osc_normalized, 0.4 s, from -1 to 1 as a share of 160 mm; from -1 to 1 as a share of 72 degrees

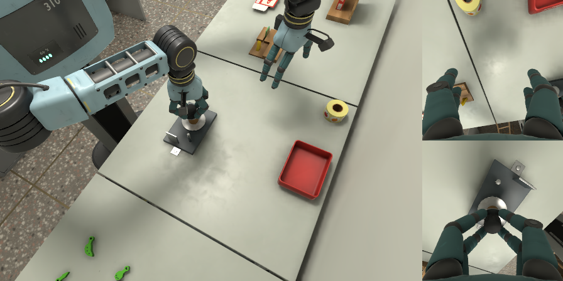R 396 139 74, -1 0 -100, -70 -71 0, 18, tips 19 -16 131, 19 18 131, -19 16 131, -19 -18 131. L 524 373 143, 0 0 -100, 0 -100 0, 112, tips 19 66 131, 19 -66 131, -19 -66 131, -19 66 131. Base. Camera 740 -75 658, -36 28 -89, 72 69 -8

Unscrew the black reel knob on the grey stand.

[0.000, 0.000, 0.000, 0.007, 0.003, 0.670, 0.95, 0.000, 0.000, 0.000, 0.000, 0.000, 0.000, 0.000, 0.000, 0.000, 0.000, 0.000, 0.000, 0.000, 0.000, 0.000, 0.000, 0.000, 0.000, -1.00, 0.000, 0.000, 0.000, 0.000, 0.000, 0.000, 0.000, 0.000, 0.000, 0.000, 0.000, 0.000, 0.000, 0.000, 0.000]
